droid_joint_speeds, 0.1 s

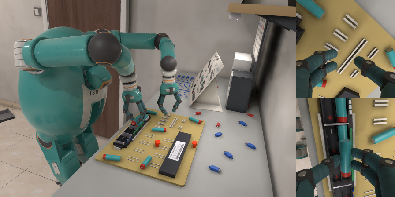R joints 107 34 -98 122 -103 64 -66, 328 10 62, 19 7 -98, 98 -1 19, 13, tips 0 -15 145, 12 16 146, -12 14 147. L joints 86 55 -79 108 -97 82 106, 443 154 71, 10 6 -99, 82 55 12, 28, tips 0 23 145, 12 -22 147, -12 -22 147. Torso joints 487. Base. Camera 680 -846 550, -31 87 -38, 93 35 6

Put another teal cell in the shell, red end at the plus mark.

[-0.04, -0.25, -0.01, 0.02, -0.26, 0.05, 0.34, 1.00, 0.000, 0.000, 0.000, 0.000, 0.000, 0.000, 0.000, 0.000, 0.000, -0.07, -0.24, 0.11, -1.35, 0.35, 0.02, 0.08, 0.78, 0.000, 0.000, 0.000, 0.000, 0.000, 0.000, 0.000, 0.000, 0.000, 0.000, 0.000, 0.000, 0.00]
